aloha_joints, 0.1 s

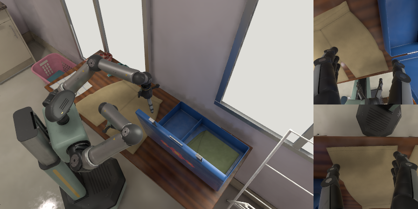R joints 130 20 -99 137 -65 29 93, 315 -48 105, 0 0 -100, -45 89 0, 126, tips 0 -75 145, 23 74 147, 0 74 147, -23 74 147. L joints 133 -2 -117 68 -84 49 -118, 559 -5 224, 0 0 -100, 0 -100 0, 126, tips 0 76 145, 23 -74 147, 0 -74 147, -23 -74 147. Torso joints 547. Base. Camera 188 -863 1452, 28 53 -80, 89 -46 0
[2.313, -0.034, -2.034, 1.186, -1.463, 0.857, -2.057, 1.00, 0.000, 0.076, 0.145, 0.023, -0.074, 0.147, 0.000, -0.074, 0.147, -0.023, -0.074, 0.147, 2.268, 0.355, -1.723, 2.383, -1.142, 0.513, 1.618, 1.00, 0.000, -0.075, 0.145, 0.023, 0.074, 0.147, 0.000, 0.074, 0.147, -0.023, 0.074, 0.147, 0.547, 0.000, 0.000, 0.000]

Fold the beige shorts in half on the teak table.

[2.313, -0.025, -2.030, 1.195, -1.461, 0.852, -2.053, 1.00, 0.000, 0.076, 0.145, 0.023, -0.074, 0.147, 0.000, -0.074, 0.147, -0.023, -0.074, 0.147, 2.269, 0.348, -1.721, 2.380, -1.142, 0.515, 1.622, 1.00, 0.000, -0.075, 0.145, 0.023, 0.074, 0.147, 0.000, 0.074, 0.147, -0.023, 0.074, 0.147, 0.547, 0.010, -0.030, -0.034]
